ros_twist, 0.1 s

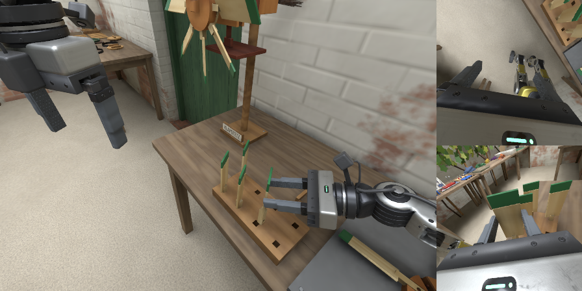R 415 8 185, 1 96 -28, 100 -1 0, 50. L 277 294 376, 0 0 -100, 0 -100 0, 110. Base. Camera 120 29 540, 73 26 -63, 34 -94 0

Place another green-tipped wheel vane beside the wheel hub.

right_twist: {linear: {x: -0.063, y: -0.094, z: -0.007}, angular: {x: -0.63, y: 0.17, z: 0.72}}
right_gripper: {position: 0.040}
left_twist: {linear: {x: 0.000, y: 0.000, z: 0.000}, angular: {x: 0.00, y: 0.00, z: 0.00}}
left_gripper: {position: 0.110}
cmd_vel: {linear: {x: 0.000, y: 0.000}, angular: {z: 0.00}}
